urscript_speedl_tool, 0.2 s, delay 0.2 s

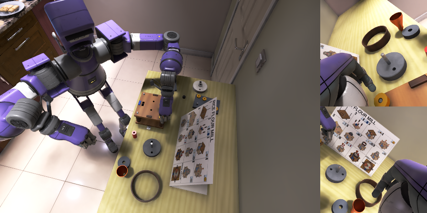R -276 623 252, 0 100 0, 98 0 -18, 28, tips 15 17 124, 15 76 125, 6 44 74, -10 40 66. L 26 811 467, 0 100 -1, 7 1 100, 27, tips 14 -18 123, 16 -75 126, 6 -44 74, -10 -40 66. Base. Camera 1786, 1 83 55, 100 -1 0

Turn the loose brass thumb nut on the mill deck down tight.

speedl(in_tool([0.000, 0.000, 0.000, 0.00, 0.00, 0.00]), a=5) # right
rq_move(181) # right
set_thumb([0.000, 0.000, 0.000]) # right
set_index([0.000, 0.000, 0.000]) # right
set_middle([0.000, 0.000, 0.000]) # right
set_ring([0.000, 0.000, 0.000]) # right
speedl(in_tool([0.019, 0.015, 0.003, -0.03, 0.03, 0.00]), a=5) # left
rq_move(189) # left
set_thumb([0.004, -0.004, 0.005]) # left
set_index([-0.005, 0.005, -0.005]) # left
set_middle([0.000, 0.000, 0.000]) # left
set_ring([0.000, 0.000, 0.000]) # left
set_base([0.000, 0.000, 0.00])
